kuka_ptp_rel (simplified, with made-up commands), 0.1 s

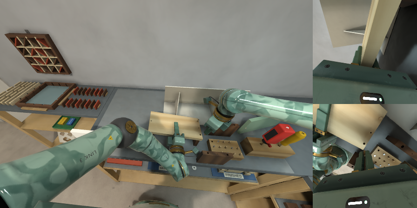R joints 83 51 -96 110 107 -88 41, 427 -214 153, 0 11 -99, 70 -71 -8, 6. L joints 68 -18 -140 70 42 -129 84, 477 -69 107, 100 1 0, 0 15 -99, 18. Torso joints 387. Base. Head 5 46. Camera 130 6 625, 70 6 -72, 8 -100 0

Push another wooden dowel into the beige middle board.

R: PTP_REL {A1 -0.72, A2 -1.07, A3 0.68, A4 -1.58, A5 0.09, A6 0.42, A7 -4.58}
R: GRIP(0.3)
L: GRIP(0.3)
